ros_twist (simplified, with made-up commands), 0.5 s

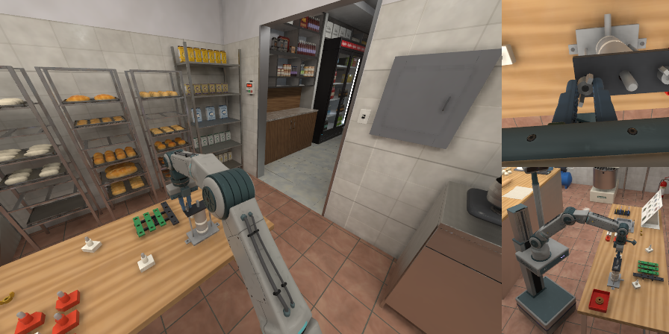R 635 241 206, -1 1 -100, 42 -91 -1, 17. Base. Camera 11 125 697, 85 -24 -47, -27 -96 0

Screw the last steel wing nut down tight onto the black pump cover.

twist: {linear: {x: 0.000, y: 0.001, z: -0.019}, angular: {x: 0.00, y: 0.00, z: 0.00}}
gripper: {position: 0.042}
cmd_vel: {linear: {x: 0.000, y: 0.000}, angular: {z: 0.000}}
